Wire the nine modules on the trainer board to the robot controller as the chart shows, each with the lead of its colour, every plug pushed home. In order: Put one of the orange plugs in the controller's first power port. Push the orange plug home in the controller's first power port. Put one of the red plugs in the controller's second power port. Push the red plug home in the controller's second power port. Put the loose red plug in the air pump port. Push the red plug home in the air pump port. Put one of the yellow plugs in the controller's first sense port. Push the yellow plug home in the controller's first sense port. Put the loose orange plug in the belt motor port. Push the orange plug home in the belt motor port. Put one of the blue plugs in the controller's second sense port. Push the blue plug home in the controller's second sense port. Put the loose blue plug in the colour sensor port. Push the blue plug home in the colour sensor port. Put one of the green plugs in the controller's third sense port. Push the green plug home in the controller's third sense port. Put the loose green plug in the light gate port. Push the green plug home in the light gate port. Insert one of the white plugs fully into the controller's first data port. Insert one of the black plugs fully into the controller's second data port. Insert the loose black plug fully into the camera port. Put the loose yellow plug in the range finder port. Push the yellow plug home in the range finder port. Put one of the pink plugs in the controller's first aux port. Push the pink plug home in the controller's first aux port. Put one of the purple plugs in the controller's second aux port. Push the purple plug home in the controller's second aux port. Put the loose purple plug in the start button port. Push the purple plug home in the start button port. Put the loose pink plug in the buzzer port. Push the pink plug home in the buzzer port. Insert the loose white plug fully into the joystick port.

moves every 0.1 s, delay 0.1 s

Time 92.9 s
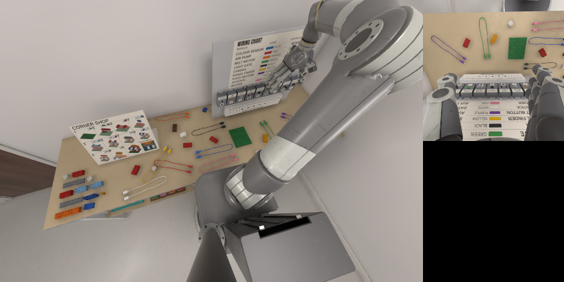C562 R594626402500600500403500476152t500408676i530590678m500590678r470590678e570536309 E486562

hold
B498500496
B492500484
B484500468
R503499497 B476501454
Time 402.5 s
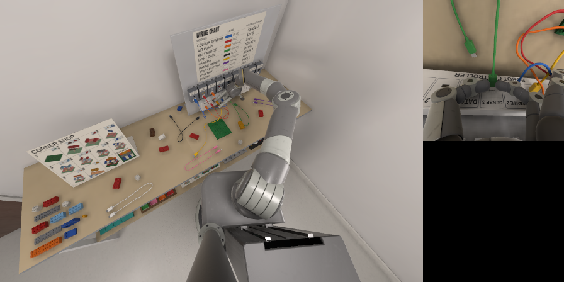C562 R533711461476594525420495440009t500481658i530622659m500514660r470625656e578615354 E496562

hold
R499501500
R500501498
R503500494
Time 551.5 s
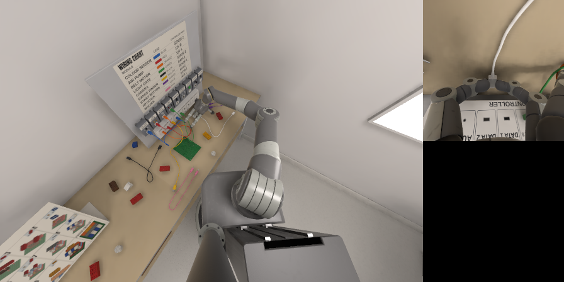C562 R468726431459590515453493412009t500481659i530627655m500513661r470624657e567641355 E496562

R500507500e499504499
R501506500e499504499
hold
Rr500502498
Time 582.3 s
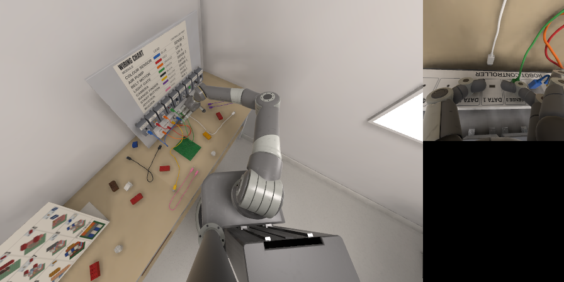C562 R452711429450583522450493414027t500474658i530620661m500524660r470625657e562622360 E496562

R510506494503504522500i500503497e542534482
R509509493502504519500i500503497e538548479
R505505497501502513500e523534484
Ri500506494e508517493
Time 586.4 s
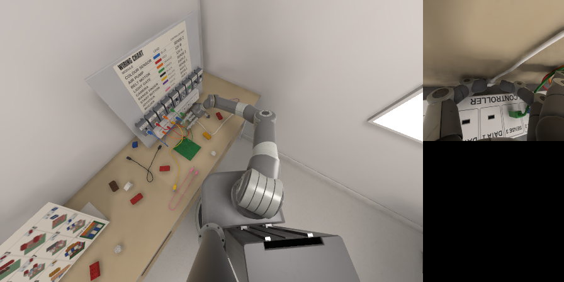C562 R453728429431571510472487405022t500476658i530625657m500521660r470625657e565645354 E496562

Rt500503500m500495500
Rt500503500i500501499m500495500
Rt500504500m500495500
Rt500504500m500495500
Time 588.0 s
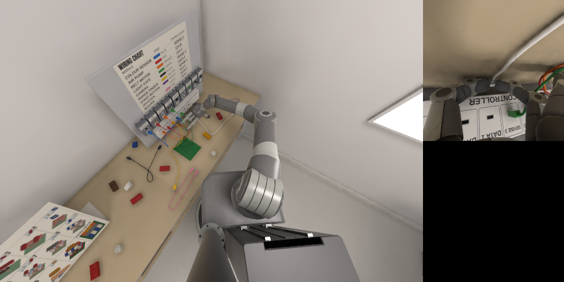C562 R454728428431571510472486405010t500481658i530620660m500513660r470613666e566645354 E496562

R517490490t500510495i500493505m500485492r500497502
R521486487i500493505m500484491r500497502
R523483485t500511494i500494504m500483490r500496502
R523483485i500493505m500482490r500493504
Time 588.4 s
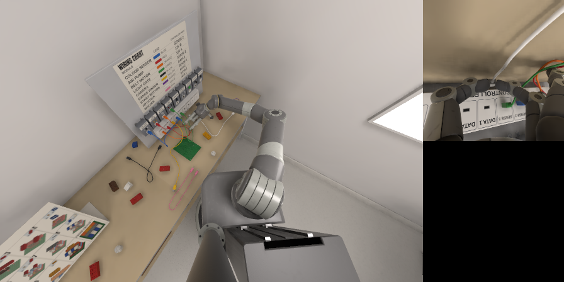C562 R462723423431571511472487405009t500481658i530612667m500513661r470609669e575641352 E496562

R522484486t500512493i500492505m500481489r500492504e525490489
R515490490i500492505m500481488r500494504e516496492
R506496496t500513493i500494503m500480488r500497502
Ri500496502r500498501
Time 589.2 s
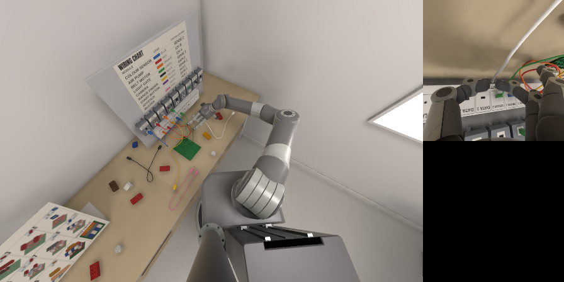C562 R469718418431571511472487405009t500481659i530597675m500513661r470597675e586636347 E496562

Ri500516491r500516491
Ri500515490r500515489
Ri500514489r500515488
Ri500512490
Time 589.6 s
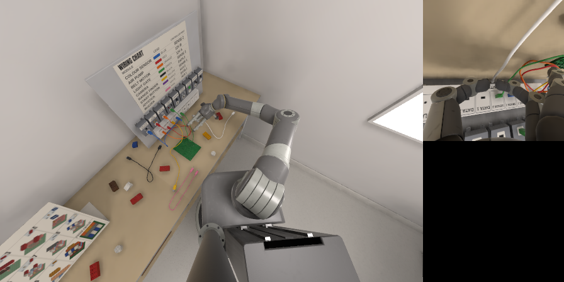C562 R469718418431571511472487405009t500481659i530616664m500513661r470616664e586636347 E496562

hold
Rr500503498
hold
hold
R499494500
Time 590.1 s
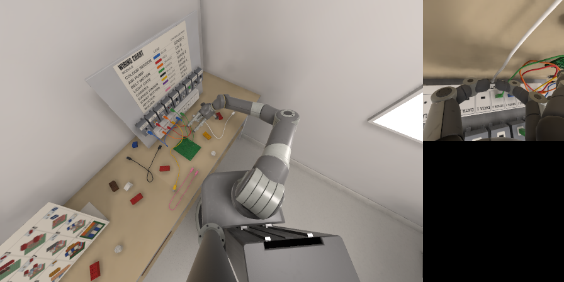C562 R469718418431571511472487405009t500481659i530626656m500513661r470626655e586636347 E496562

R499487501
R499478501
R498473501500502500500
R496476502501505500500
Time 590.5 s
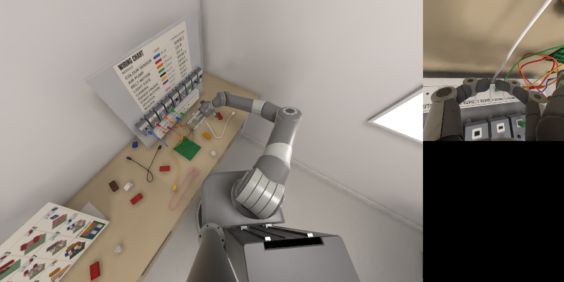C562 R469711419431571511472487405009t500481659i530626656m500513661r470626656e587633348 E496562

R494485503502507500500
R492498505502509500500
R489509506502509500500e491495506
R487514507e489505506
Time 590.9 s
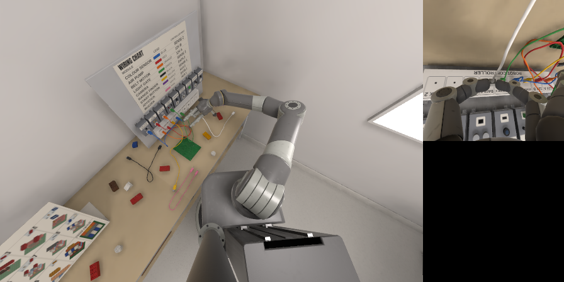C562 R466706421433571521461490409009t500481659i530626656m500513661r470626655e586624349 E496562

R486515508500502501500
R487514509
R489511508
R492508505
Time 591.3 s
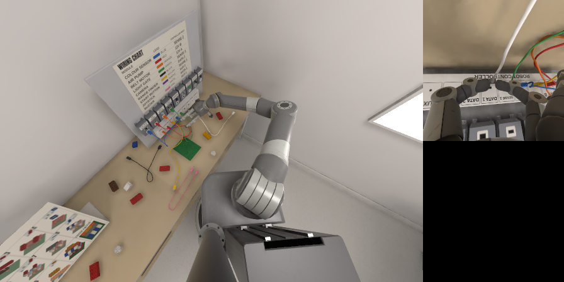C562 R460712424433570523458489410009t500481659i530626656m500513661r470626655e581628352 E496562

R495505504501501499500
hold
hold
R500499500
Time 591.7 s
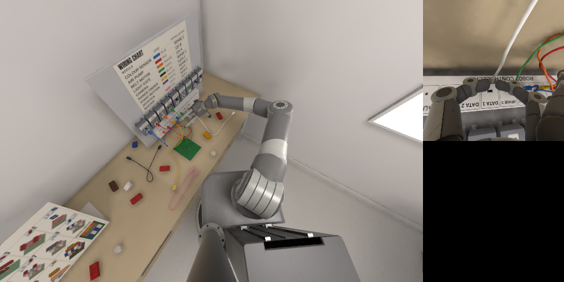C562 R458714426434571524457490410009t500481659i530626656m500513661r470626655e577629353 E496562

hold
R499499500
R497496501501500500500
R494492503502500500500
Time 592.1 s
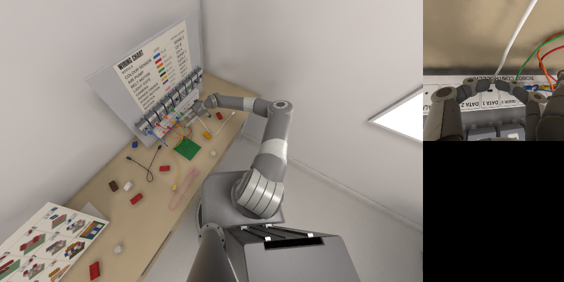C562 R458714426434571524457491410009t500481659i530626656m500513661r470626655e577628354 E496562

R494492503502500499500
R495495502
R497497501
hold
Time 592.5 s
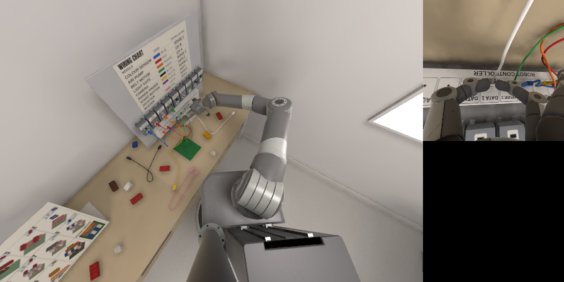C562 R455711427434571526457493410009t500481659i530626656m500513661r470626655e575625355 E496562

hold
hold
R499500501
R498499502
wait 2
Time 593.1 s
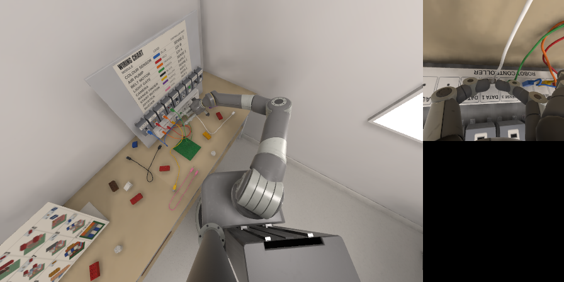C562 R455711427434571526457493410009t500481659i530626656m500513661r470626655e574625355 E496562

hold
R500500500499500501500
R499501501
hold
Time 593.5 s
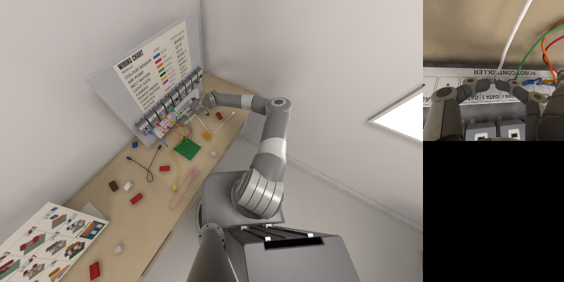C562 R455711428434570525457492410009t500481659i530626656m500513661r470626655e574626355 E496562

R498500501
hold
R498499501
hold
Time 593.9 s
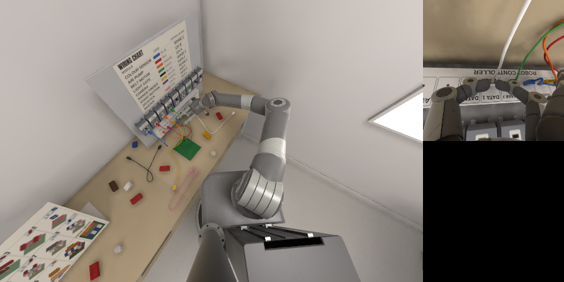C562 R454711428434570525457492410009t500481659i530626656m500513661r470626655e574626355 E496562

R497500500
hold
R498500501
hold
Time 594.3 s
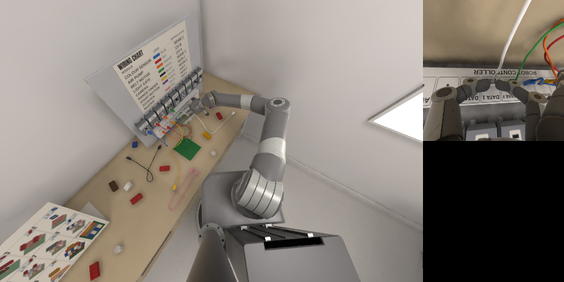C562 R454711428434570525457492410009t500481659i530626656m500513661r470626655e573626355 E496562

R497500501
hold
hold
R497500501501500499500
R496500500502500499500
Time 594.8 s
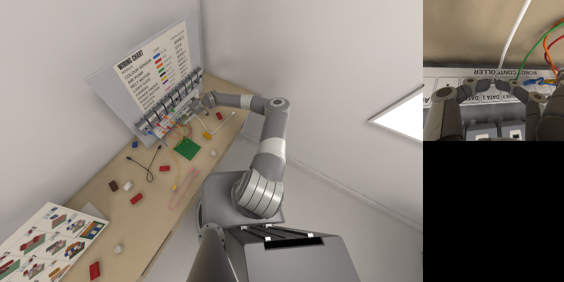C562 R454711428434571525457492410009t500481659i530626656m500513661r470626655e573626356 E496562

R495500500503499499500
R495500501502499499500
hold
R495500501498500501500
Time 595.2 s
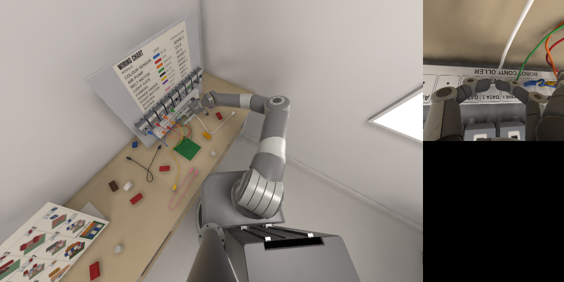C562 R453711428435571527457495410009t500481659i530626656m500514661r470626655e572624356 E496562

R495500501496500502500
R495501501496500503500
R496501501499500501500
R496501500501499499500
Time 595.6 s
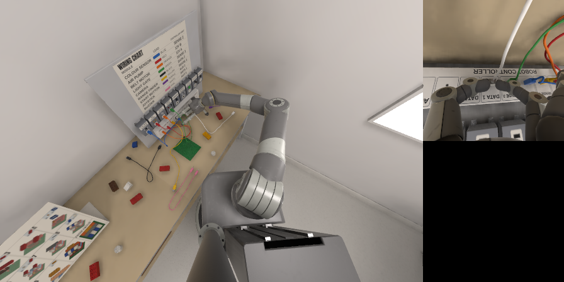C562 R453711429433570524457490410009t500481658i530626656m500514661r470626655e573627356 E496562

R496501500502499499500
hold
hold
R495501500502500499500
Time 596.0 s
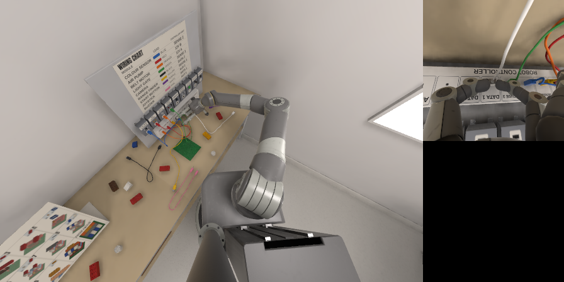C562 R453711429434570526457492410009t500481658i530626656m500514661r470626655e573626356 E496562

R494501501503500498500
R494501501501499499500
R494501501498499501500
R494501501497500502500
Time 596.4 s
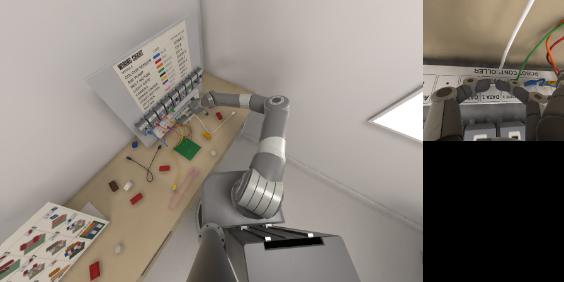C562 R453711429435571527457494410009t500481658i530626656m500514661r470626655e572624356 E496562

R494501501497500502500
R493501501500499500500
R493501501502499499500
hold
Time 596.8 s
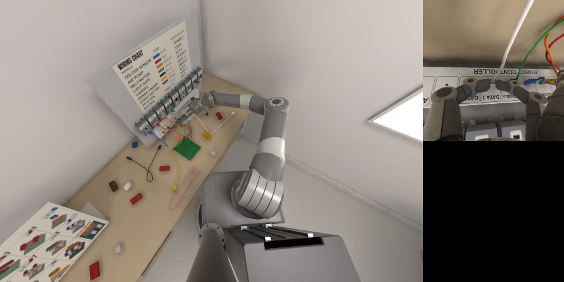C562 R453711429434570526457492410010t500481658i530626656m500514661r470626655e572626356 E496562

hold
R493501502499499500500
R492502502
R492502502501500500500
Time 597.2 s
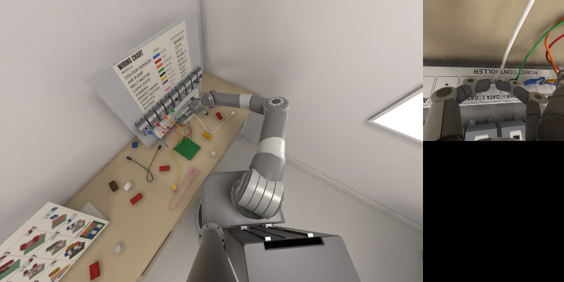C562 R453711429434571525457492410010t500481658i530626656m500514661r470626655e572626356 E496562

R491502501502500499500
R492502501
R492502501499499500500
R492502501499499501500
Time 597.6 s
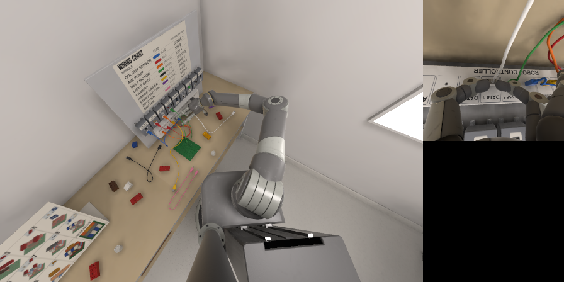C562 R452711429434571526456493410010t500481658i530626656m500514661r470626655e571625357 E496562

hold
hold
R496501500t500505498m500492496
R498501501t500501500m500499500
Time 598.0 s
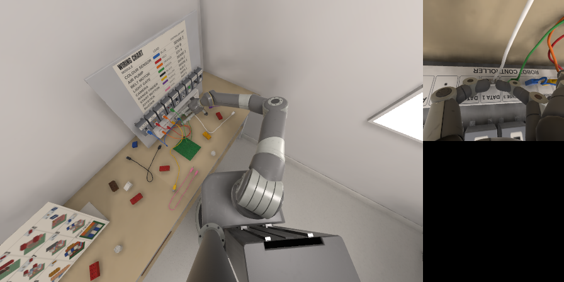C562 R452711429434570526457492410010t500481658i530626656m500514661r470626655e571626357 E496562

Rt500498500m500501500
R499501500t500497500m500503500
R500501501t500495500m500504500
R502501501t500491501m500510500
